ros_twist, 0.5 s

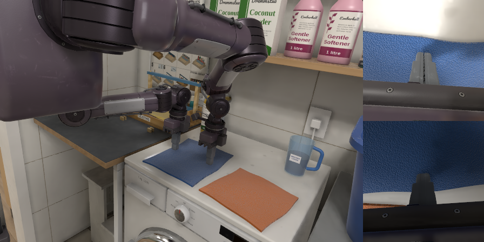R 557 -71 878, 0 0 -100, 99 15 0, 0. L 532 87 878, 0 0 -100, 99 16 0, 0. Base. Camera -102 -560 1321, 67 66 -35, 72 -69 8

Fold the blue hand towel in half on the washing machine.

right_twist: {linear: {x: 0.001, y: 0.000, z: -0.019}, angular: {x: 0.00, y: 0.01, z: 0.00}}
right_gripper: {position: 0.063}
left_twist: {linear: {x: 0.001, y: 0.001, z: -0.020}, angular: {x: 0.00, y: 0.00, z: 0.00}}
left_gripper: {position: 0.062}
cmd_vel: {linear: {x: 0.000, y: 0.000}, angular: {z: 0.000}}
